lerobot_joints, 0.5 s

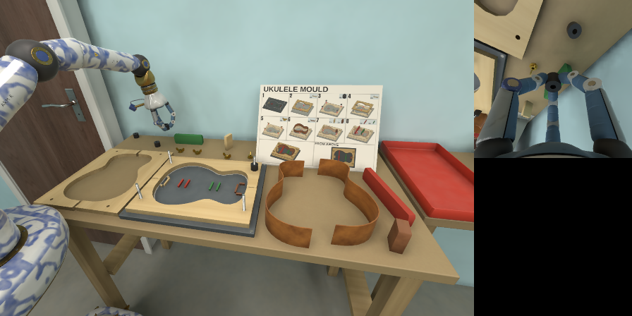R joints -2 54 -19 54 8 67 -12, 689 -114 107, 9 -16 -98, 100 1 9, 19, tips 0 -18 146, 16 9 146, -15 8 146. Torso joints 500. Base. Camera -118 -612 463, 84 20 -51, 21 -98 -4
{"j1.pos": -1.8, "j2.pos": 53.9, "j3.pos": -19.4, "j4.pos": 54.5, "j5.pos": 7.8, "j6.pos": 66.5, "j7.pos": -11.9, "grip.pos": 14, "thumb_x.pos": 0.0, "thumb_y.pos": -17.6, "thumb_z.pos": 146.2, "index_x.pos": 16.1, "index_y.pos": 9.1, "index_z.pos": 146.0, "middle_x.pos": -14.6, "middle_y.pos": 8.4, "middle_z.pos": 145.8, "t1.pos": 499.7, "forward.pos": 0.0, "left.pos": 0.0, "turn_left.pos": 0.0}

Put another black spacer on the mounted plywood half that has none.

{"j1.pos": 7.4, "j2.pos": 40.3, "j3.pos": -19.4, "j4.pos": 79.0, "j5.pos": 7.3, "j6.pos": 54.8, "j7.pos": -25.4, "grip.pos": 3, "thumb_x.pos": 0.0, "thumb_y.pos": -5.3, "thumb_z.pos": 140.4, "index_x.pos": 1.7, "index_y.pos": -1.4, "index_z.pos": 138.0, "middle_x.pos": -0.8, "middle_y.pos": -0.1, "middle_z.pos": 138.0, "t1.pos": 499.7, "forward.pos": 0.0, "left.pos": 0.0, "turn_left.pos": 0.0}
